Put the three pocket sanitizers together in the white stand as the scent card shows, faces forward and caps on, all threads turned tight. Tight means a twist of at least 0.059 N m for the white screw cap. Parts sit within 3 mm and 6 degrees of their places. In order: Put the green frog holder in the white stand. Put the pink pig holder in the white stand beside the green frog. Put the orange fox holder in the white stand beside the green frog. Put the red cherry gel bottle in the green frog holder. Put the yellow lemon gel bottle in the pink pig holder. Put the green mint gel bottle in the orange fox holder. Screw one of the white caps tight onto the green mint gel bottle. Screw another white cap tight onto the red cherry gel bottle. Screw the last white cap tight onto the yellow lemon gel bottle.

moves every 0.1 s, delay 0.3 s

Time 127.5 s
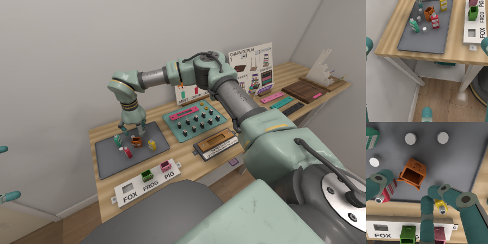C547 R451621348500600500600500506034t500444646i508505647m492505647e520548347 L384592283552557563584479450142t500582647i571459647m429459647e364571177

R502510500
R502519500
R502524499
R501526499
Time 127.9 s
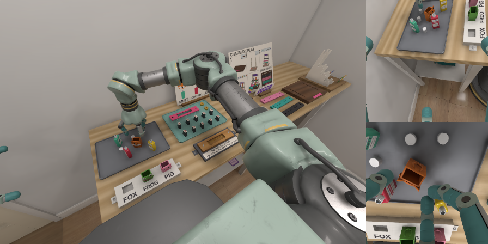C547 R451622348500600500600500506034t500444646i508505647m492505647e520549347 L384592283552557563584479450142t500582647i571459647m429459647e364571177

R500523499
R500517499
R499511499
hold
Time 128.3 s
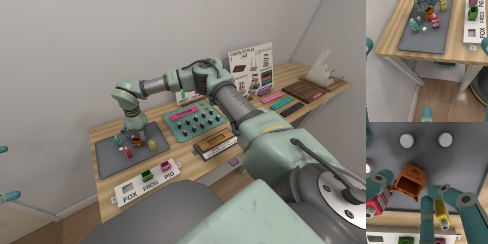C547 R451631348500600500600500506034t500444646i508505647m492505647e520555347 L384592283552557563584479450142t500582647i571459647m429459647e364571177

R500502500
hold
hold
hold
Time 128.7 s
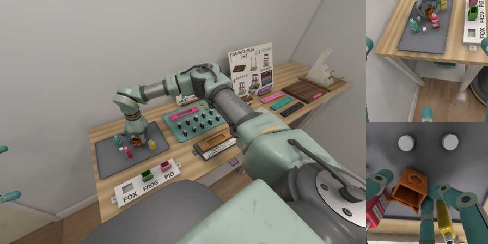C547 R450634348500600500600500506034t500444646i508505647m492505647e519557346 L384592283552557563584479450142t500582647i571459647m429459647e364571177

Rt500506500i496498500m504498500
Ri495497500m504497500
Rt500506500m504497500
Rt500505500
Rt500505500
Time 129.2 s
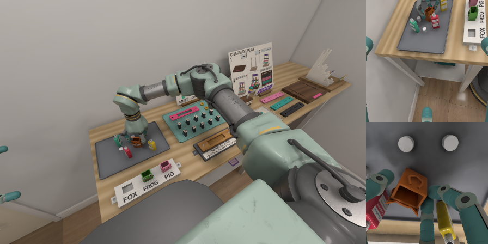C547 R450634348500600500600500506028t500449646i507504648m493503648e519557346 L384592283552557563584479450142t500582647i571459647m429459647e364571177

Rt500505501
R502498499t500502500i494497497m507497497
R502496499t500506499i488494493m512494493
R502484498500499500500t500511498i484491489m516491489
R501470495500498500500i483492489m517492489
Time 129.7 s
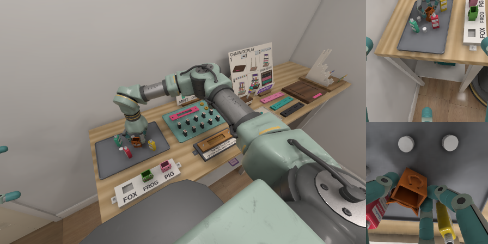C547 R450634348500600500600500506026t500452647i506503648m493503648e519557346 L384592283552557563584479450142t500582647i571459647m429459647e364571177

R501453485500494500500t500512498i483492489m517492489
R502444472500490500500
R502447455500486500500
R503457441500484500500
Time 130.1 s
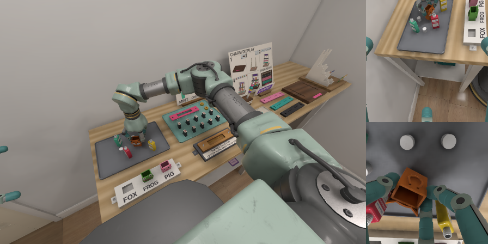C545 R453627354500600500600500509023t500453646i506501647m495501647e523552354 L388592290552557564584479450142t500582647i571459647m429459647e368572184

R503474431500483500500
R503487427500483500500
R503503426500483500500
R503515429499483500500
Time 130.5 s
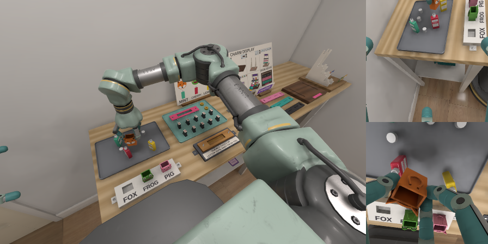C547 R450612332500600500597500523023t500453646i506501647m495502647e518541345 L384592283552557563584479450142t500582647i571459647m429459647e364571177

R503531441499485500500
R503541456499488500500e475535493
R503542474e481535494
R502535486499496500500
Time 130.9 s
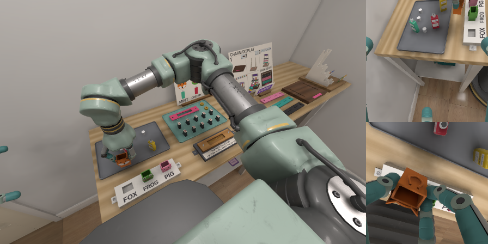C547 R451615306500600501590500544023t500453646i506501647m495501647e509543343 L384592283552557563584479450142t500582647i571459647m429459647e364571178

R501521495
R501510498
hold
hold
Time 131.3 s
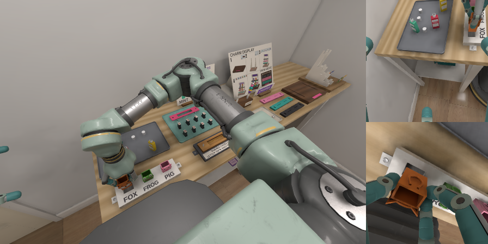C545 R453627301500600500586500551023t500453646i506501647m495502647e506553344 L386592285552557564584479451142t500582647i571459647m429459647e367571179

R502499500
hold
hold
R501501501499500500500
R501502501
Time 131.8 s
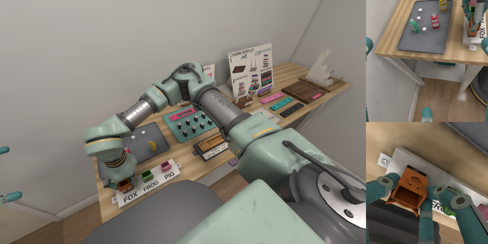C545 R453629301500600500586500551023t500453646i506501647m495502647e506554344 L386593285552557564584479451142t500582647i571459647m429459647e367571179

R501504501
R501504500
R501505499
R501505499
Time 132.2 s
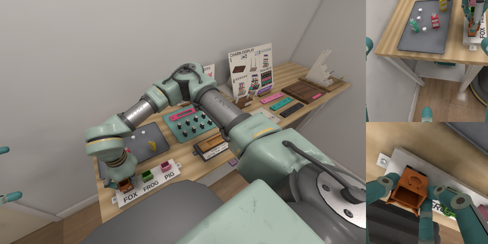C545 R453630302500600499586500551023t500453646i506501647m495502647e506555345 L386593285552557564584479451142t500582647i571459647m429459647e367571179

R502505499
R502504500
R502504500
R501505500
